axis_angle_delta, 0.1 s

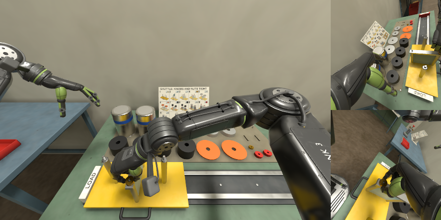R 279 120 229, -1 3 -100, -1 100 3, 11, tips 12 29 124, 18 64 126, 6 45 69, -10 42 62, -21 41 56. L 475 336 373, -19 -15 -97, -64 77 0, 96, tips 15 12 123, 21 -106 124, 4 -106 125, -13 -107 122, -28 -104 102. Base. Head 0 34. Camera 111 3 617, 82 0 -57, 0 -100 0

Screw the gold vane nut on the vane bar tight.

right position: 0.0 0.0 0.0; gripper: 0.0; thumb: 0.7 1.3 -0.4; index: -0.1 -1.4 -0.4; middle: 0.0 0.0 -0.1; ring: 0.0 0.0 0.0; little: 0.0 0.0 0.0
left rotation: 0.78 -0.61 0.11 0.1
base: 0.0 0.0 0.0
head: 0.1 0.0
